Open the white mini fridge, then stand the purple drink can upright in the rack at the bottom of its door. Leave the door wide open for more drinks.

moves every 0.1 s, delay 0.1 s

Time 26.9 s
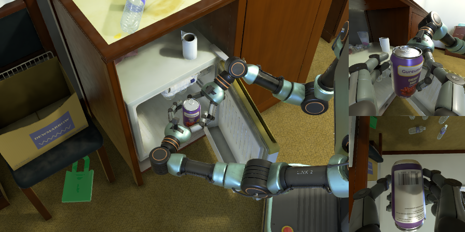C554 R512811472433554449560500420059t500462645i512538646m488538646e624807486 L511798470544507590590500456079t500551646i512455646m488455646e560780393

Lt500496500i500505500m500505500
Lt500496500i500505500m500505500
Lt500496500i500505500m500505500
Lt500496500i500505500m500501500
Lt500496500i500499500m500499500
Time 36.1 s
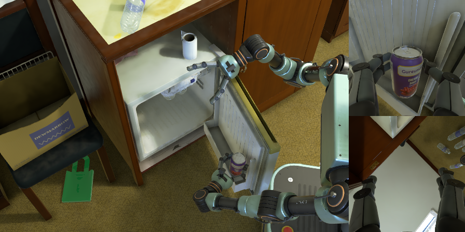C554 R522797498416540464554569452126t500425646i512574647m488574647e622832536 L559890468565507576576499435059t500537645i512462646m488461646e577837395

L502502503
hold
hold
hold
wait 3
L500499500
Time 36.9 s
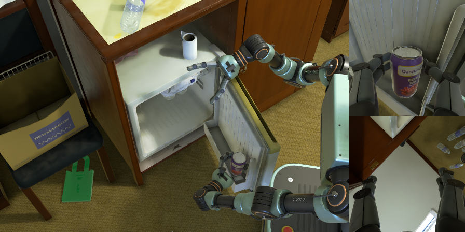C554 R522797498416540464554569452126t500425646i512574647m488574647e622832536 L559890469566506575575500434059t500537645i512462646m488461646e573833397

hold
L500498499
hold
hold
hold
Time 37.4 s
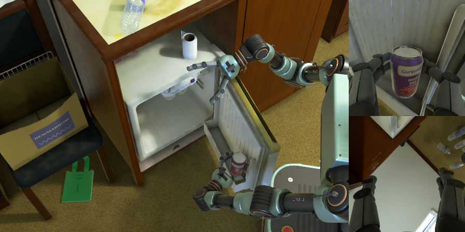C554 R522797498416540464554569452126t500425646i512574647m488574647e622832536 L559891469566506575575500434059t500537645i512462646m488461646e571832397

hold
L500499499e505505499
R501500499 L500500499e505505499
R501501499 L501500500
L501499500e500501500
R500501499 L501500500e502503500
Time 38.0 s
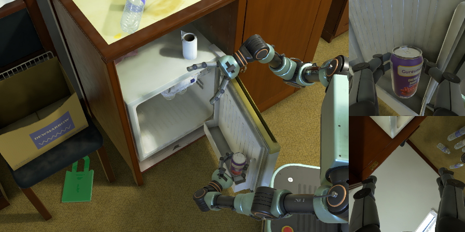C554 R522797498416540464554569452126t500425646i512574647m488574647e622832536 L559891469566506575575500434059t500537645i512462646m488461646e573834397

R500501499 L501501499e501503500
R501502500 L500501499e500502500
R501502500 L500501499e500502500
R501502499 L500502500e500502500
R501502499 L500502500e500502500
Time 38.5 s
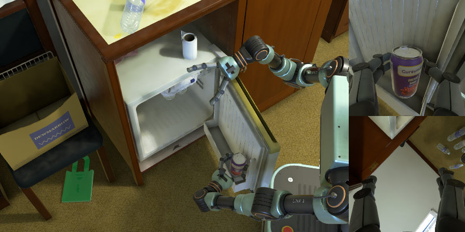C554 R522799498416540464554569452126t500425646i512574647m488574647e621834536 L559893469566506575575500434059t500537645i512462646m488461646e573836397

R501503499 L501502500e500503500
R501503499 L501502499e500503500
R500503499 L501503499e500504500
R500503499 L500503499e500503500
R501503499 L500503500e500503500
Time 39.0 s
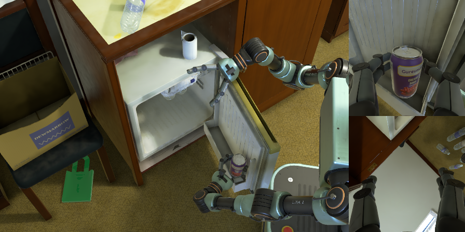C554 R522801498416540464554569452126t500425646i512574647m488574647e621836536 L559895469566506575575500434059t500537645i512462646m488461646e573838397

R501503499 L500503500e500503500
R501504499 L501503499e501505500
R501504500 L501503499e501505500
R501504500 L500503499e500504500
R501504499 L500504500e499503500
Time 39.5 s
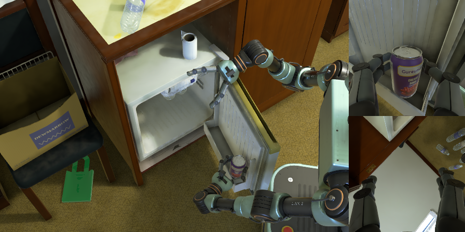C554 R522804498416540464554569452126t500425646i512574647m488574647e622839536 L559898469566506575575500434059t500537645i512462646m488461646e573841397

R500504499 L500504500e500503500
R500504499 L501503499e501505500
R501504499 L501503499e501505500
R501504499 L500504500e500504500
R501504499 L500504500e500504500
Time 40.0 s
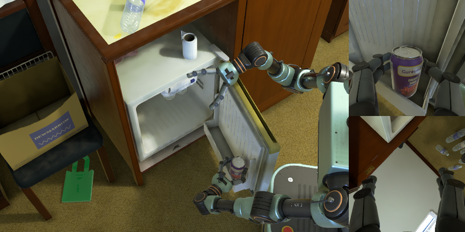C554 R522807498416540464554569452126t500425646i512574647m488574647e621842536 L559901469566506575575500434059t500537645i512462646m488461646e573844397

R501504499 L500503500e500504500
R501503499 L501503499e500504500
R501504500 L501503499e500504500
R500504500 L500503499e500504500
R500504499 L500503499e500504500
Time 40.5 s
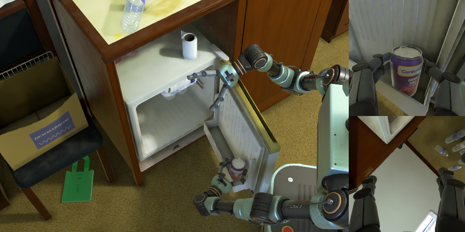C554 R522809498416540464554569452126t500425646i512574647m488574647e622844536 L559903469566506575575500434059t500537645i512462646m488461646e573846397

R501503499 L500503500e500503500
R501502499 L501503500e500503500
R501503499 L501502500e501504500
R501503499 L500502499e501503500
R501502500 L500502499e500502500
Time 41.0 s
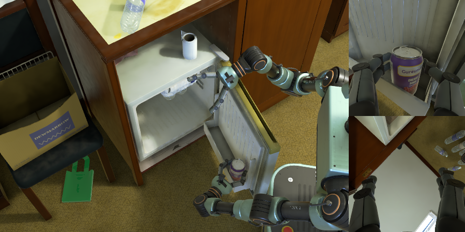C554 R522812498416540464554569452126t500425646i512574647m488574647e621847536 L559906469566506575575500434059t500537645i512462646m488461646e573849397

R501502500 L500502499e500502500
R500502499 L500501500e500501500
R500502499 L500501500e500501500
R501501499
R501500499 L501500499e501502500
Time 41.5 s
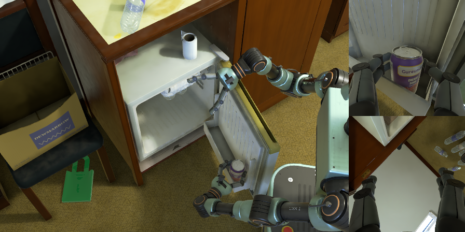C554 R522813498416540464554569452126t500425646i512574647m488574647e621849536 L559907469566506575575500434059t500537645i512462646m488461646e572850397

R501500499 L501501499e502502499
Le501502500
R500500500
L501501499
R501500499
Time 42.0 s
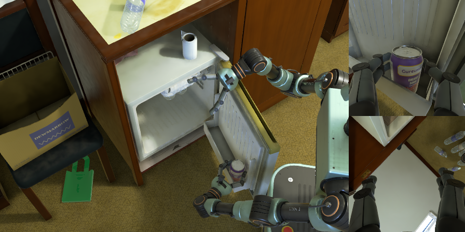C554 R522814498416540464554569452126t500425646i512574647m488574647e621849536 L559907469566506575575500434059t500537645i512462646m488461646e573851397

R501499499 L501499499500500500500
L501499499
hold
R500499500
hold
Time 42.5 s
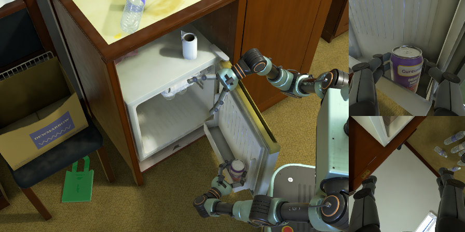C554 R522814498416540464554569452126t500425646i512574647m488574647e621849536 L559907469566506575575499434059t500537645i512462646m488461646e572851397

Lt500475494m500522496
L500498500t500488498i500511499m500511499
L499498500t500501500i500500501m500500501
L498497500t500501500i500498500m500498500
L496495499t500502500i500497500m500497500
L494493496t500503500i500496500m500496500
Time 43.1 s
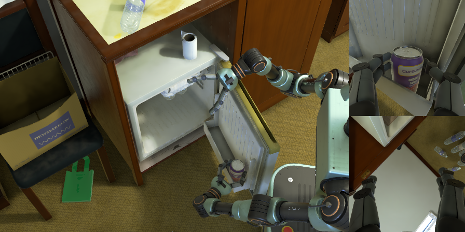C554 R522814498416540464554569452126t500425646i512574647m488574647e621849536 L558907469566506575575500434063t500540645i512460647m488460647e571850397

L492492492t500509500i500492500m500492500
L489490487500499500500t500515500i500489500m500489500
L485487482499498501500
L484485479498497502500t500510499
L485483480497495503500t500503500
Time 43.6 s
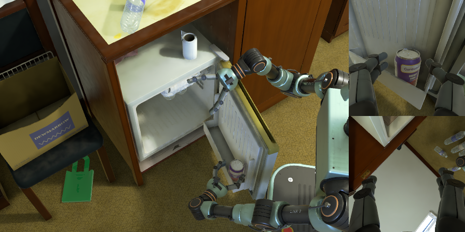C554 R522814498416540464554569452126t500425646i512574647m488574647e621849536 L552902463564508576577500436088t500554646i512449647m488449647e578856391

L485482480496494504500t500499500
L484479478494493504500
L482475476493491505500t500498500
L483474477492490505500
L486476481492490505500
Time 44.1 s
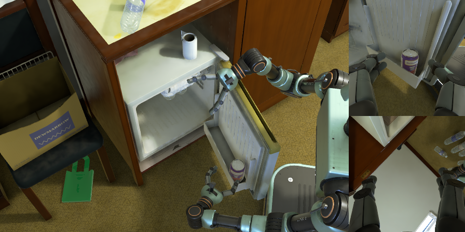C554 R522814498416540464554569452126t500425646i512574647m488574647e621849536 L542891451552522583585500447089t500554645i512448647m488448647e588864382

L489481486494492504500
L493488491496495503500
L497493495498497502500
L499496497499498500500
hold
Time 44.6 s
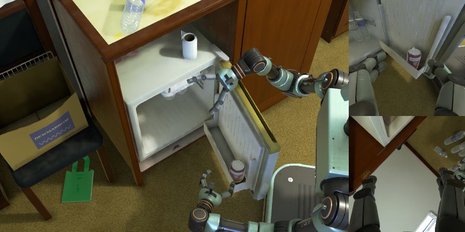C554 R522814498416540464554569452126t500425646i512574647m488574647e621849536 L538885445541533585590500457089t500554645i512448647m488448647e592866378

hold
hold
hold
hold
hold
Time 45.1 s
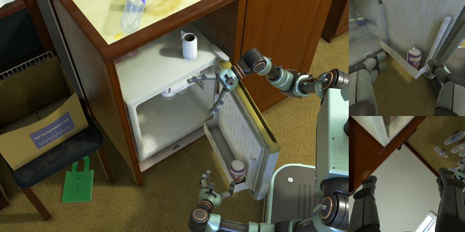C554 R522814498416540464554569452126t500425646i512574647m488574647e621849536 L538884445540533585591499458089t500554645i512448647m488448647e592866378

hold
hold
hold
hold
hold
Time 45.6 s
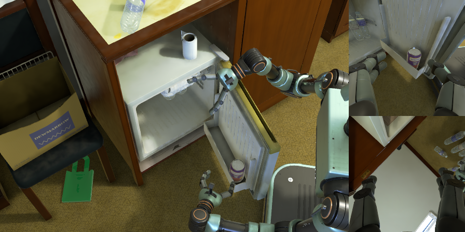C554 R522814498416540464554569452126t500425646i512574647m488574647e621849536 L538884445540533585591499458089t500554645i512448647m488448647e592866378

done
